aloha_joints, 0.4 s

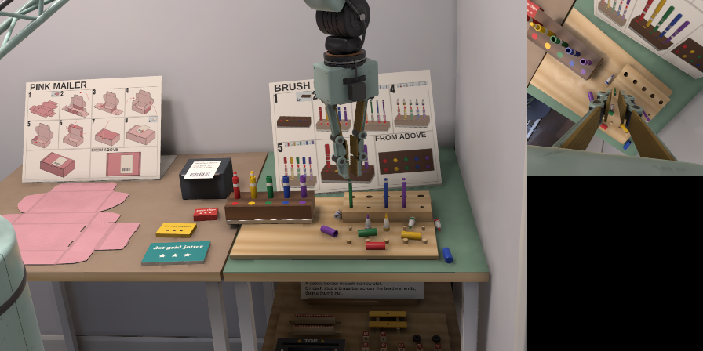R joints 39 57 84 0 39 -69, 727 -571 921, 0 0 -100, 49 -87 0, 18. Torso joints 252. Base. Camera -761 -641 1519, 91 16 -38, 14 -99 -9
[0.687, 0.995, 1.464, 0.002, 0.680, -1.196, 0.10, 0.252, 0.000, 0.000, 0.000]

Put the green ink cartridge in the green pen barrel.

[0.687, 1.016, 1.466, 0.002, 0.656, -1.196, 0.10, 0.252, 0.000, 0.000, 0.000]
